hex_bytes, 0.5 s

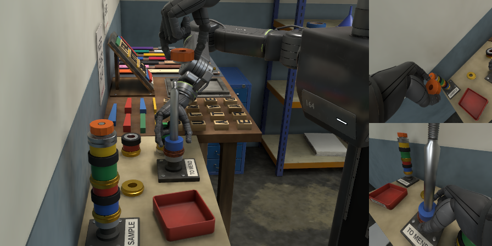R -14 412 867, 21 81 -55, -94 0 -35, 38, tips 12 5 104, 12 74 105, 5 37 62, -8 33 55, -18 33 50. L 0 151 649, 0 100 0, 100 0 0, 20, tips 13 -17 104, 12 -61 105, 5 -37 53, -8 -36 47, -18 -35 42. Base. Camera 1346, 1 39 92, 100 -3 0

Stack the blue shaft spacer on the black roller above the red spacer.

800800800800800800ACC80286780080078F800800800800800800800800800800800800800800800800F06800800800800800800800800800800800800800800800800800800
